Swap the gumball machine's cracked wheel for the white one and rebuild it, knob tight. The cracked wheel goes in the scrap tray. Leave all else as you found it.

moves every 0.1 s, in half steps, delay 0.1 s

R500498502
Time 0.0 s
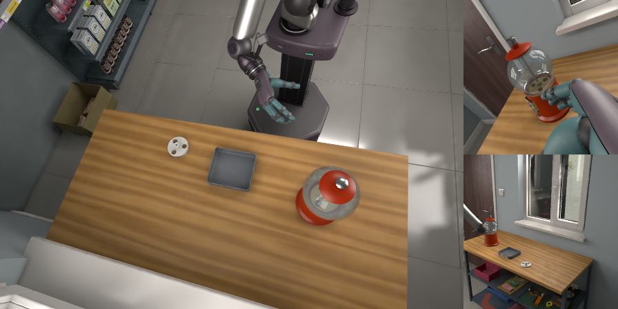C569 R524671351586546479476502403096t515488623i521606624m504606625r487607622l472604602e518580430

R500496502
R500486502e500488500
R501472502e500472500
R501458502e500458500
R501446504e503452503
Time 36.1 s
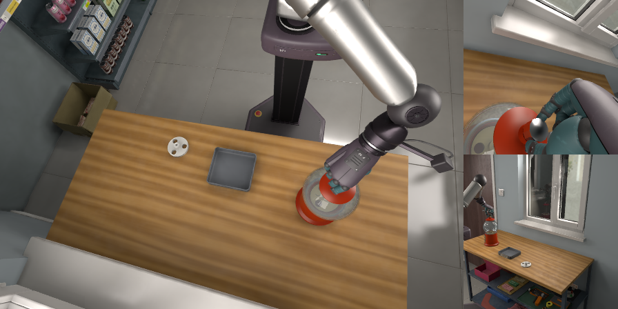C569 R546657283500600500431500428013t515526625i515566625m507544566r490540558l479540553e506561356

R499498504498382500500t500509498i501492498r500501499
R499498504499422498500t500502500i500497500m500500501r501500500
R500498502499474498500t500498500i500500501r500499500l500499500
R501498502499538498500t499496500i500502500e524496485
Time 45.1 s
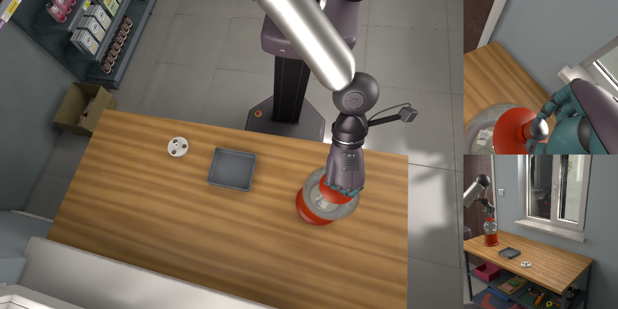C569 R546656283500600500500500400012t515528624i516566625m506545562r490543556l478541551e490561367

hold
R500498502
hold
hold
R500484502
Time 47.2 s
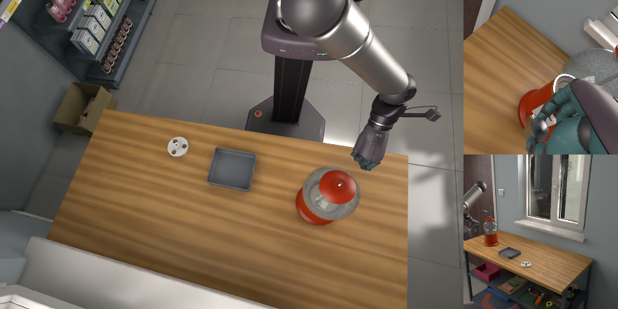C569 R577695309500600500467500406012t515528624i515566625m506545562r490543556l478541551e522577339

R511624515500516500500e550616448
R508622510500512500500
R504614509498508500500
R501594506
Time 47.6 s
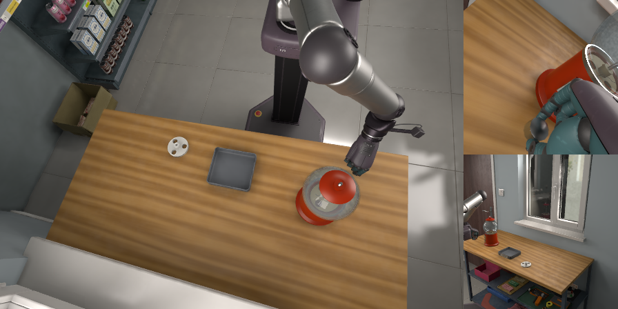C569 R579719311499600501459500409012t515528624i515566625m506545562r490543556l478541551e531597329

R499570504
R500548502
R498532501
R500516502
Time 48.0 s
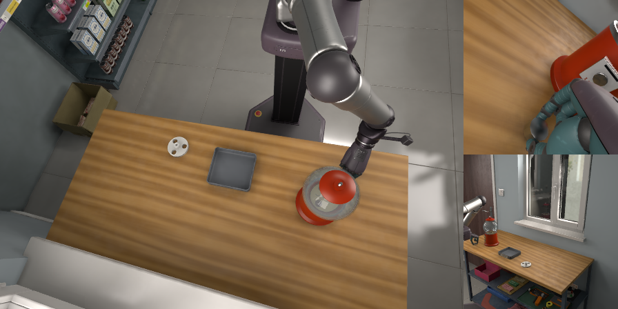C569 R579732311500600500458500409012t515528624i515566625m506545562r490543556l478541551e535610326

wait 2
Rt500508498i501492498
Rt500503499i500497499
Rt500499500i500501500
Rt500497500i500503500
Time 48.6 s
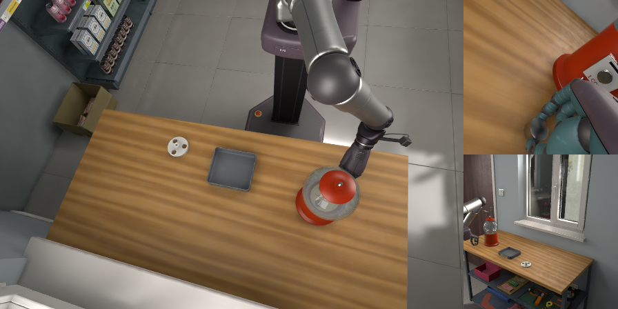C569 R579733311500600500458499409013t514528624i515567625m506545562r490543556l478541551e536612326

R498500501t500495500i500505500
Rt500489500i500510500m500499505r500498504l500500503
Rt501488500i501511500m500498507r500499503l500499503
Rt501490500i500510500m500499508r500498506l501498506
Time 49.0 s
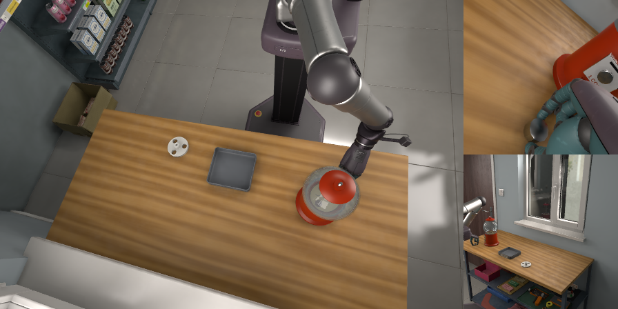C569 R579733311500600500458500409023t514521624i515573625m506544565r490541558l478541553e536612326

Rt501493500i500507500m500500506
Rm500500504l500500503
Rt500503501i500500501m500500503r500500504l500500503
Rt500510500i500493500m500500501r500500502l500500501
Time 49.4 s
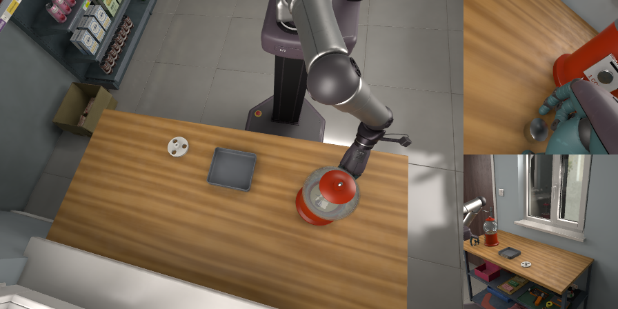C569 R579733311500600500458500409034t515513624i515581625m506543573r490540563l478540558e536612326

Rt500515499i501488499m500500497r500501498l501500498
Rt500514498i501488498r500500497
Rt500508499m500500497r500500497
R498498501t500491501i499507501m500500503r500499503l500500502
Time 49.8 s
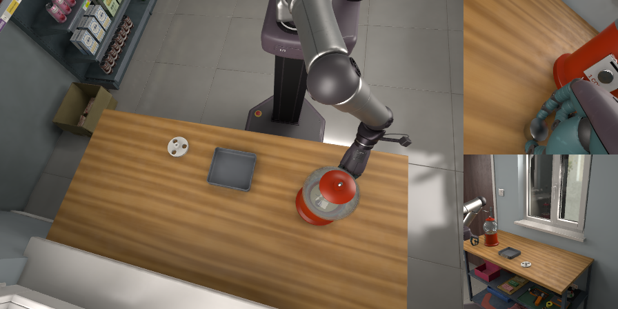C569 R579733311500600500458500409014t515527623i516568624m506543571r491540562l479540556e536612326

R498492501t500488502m500500502r500499503l500500502
R500472502t499487501m500500503
R497446503t500497500i500499500r499500502l500500502e484460506
R490414506499506498500t500503500e474438512
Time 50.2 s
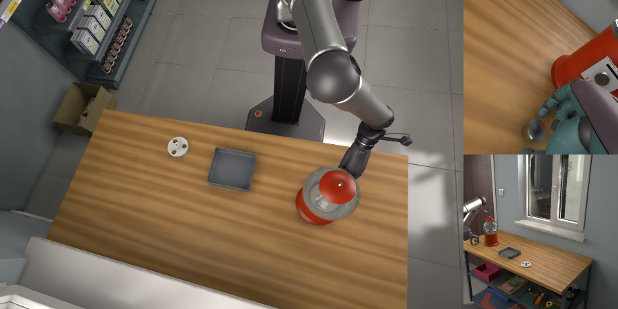C569 R579730311500600500458500409030t515515625i515576625m506543573r491539565l479540558e535610326

R481392510497514497500t500505500r500501501e462418520
R472380514493520494500e458408527
R467378519491526494500e455408532
R462378520492528492500
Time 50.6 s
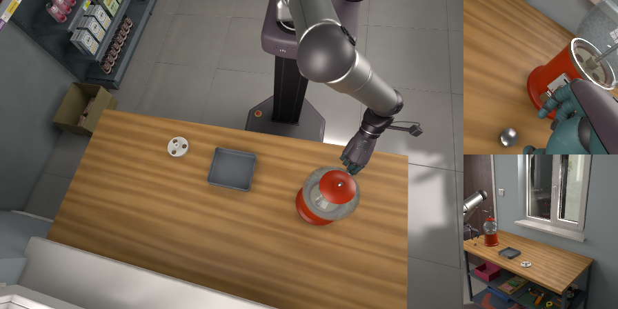C569 R576711312502600497450498413024t515519625i515574625m506543574r490540566l479540560e529596329

R462378520492530492500
R462378520492530492500
R462378520492530492500
R461378517492530492500e455410575
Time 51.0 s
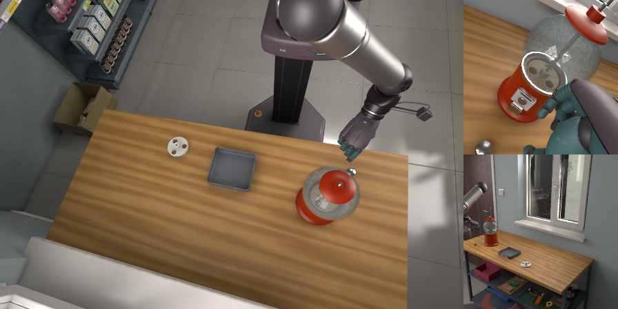C569 R569688315506599490434497425024t515520625i515574625m506543574r490540566l479540560e521579338

R460380513492530492500e453416581
R458384496490530491500e455424584
R453392472490532491500e460436581
R453410441490532491500e467460560
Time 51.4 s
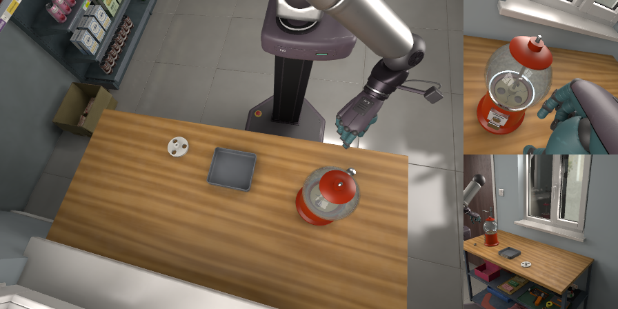C569 R562667316509598482421497439024t515520625i515574625m506543574r490540566l479540560e512562353

R452426418490532491500e472482536
R452440404490530491500e478498513
R453446398490530491500
R455458398490530491500
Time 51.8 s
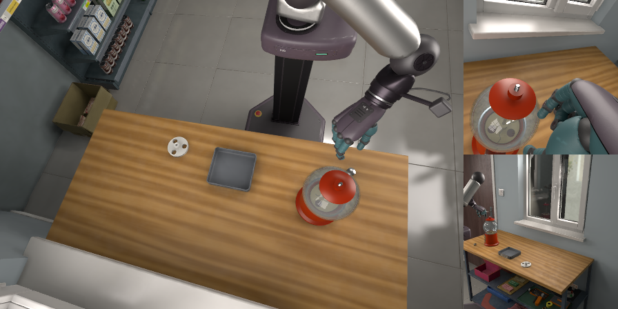C569 R553653300510596475410498456024t515520625i515574625m506543574r490540566l479540560e506557361

R459472407491528494500
R470502437493520496500
R483526467
R494528490
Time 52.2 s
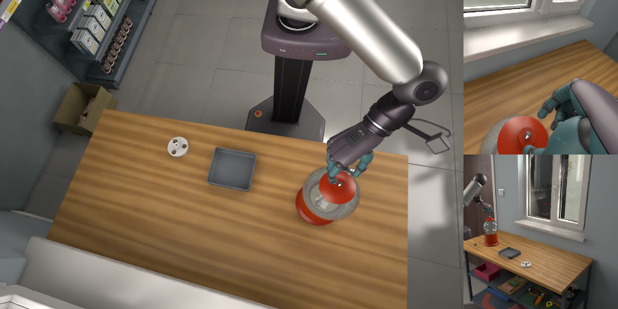C569 R547650284510595469404500471024t515520625i515574625m506543574r490540566l479540560e505560358

R496514499
hold
hold
R497518503
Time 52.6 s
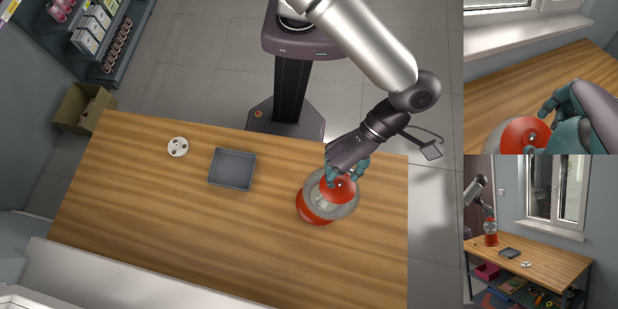C569 R546653283509594468404500471024t515520625i515574625m506543574r490540566l479540560e505562356

R497534503
R499544504
R499538504
R499524504
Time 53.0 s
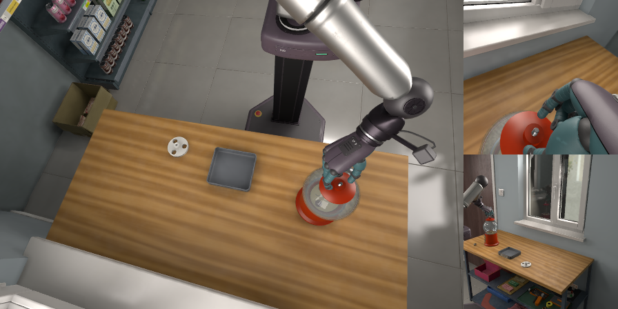C569 R546659283509594468404500471024t515520625i515574625m506543574r490540566l479540560e506564353

R497510503
hold
Rt500506500i500496501
Rt500512500i500489501
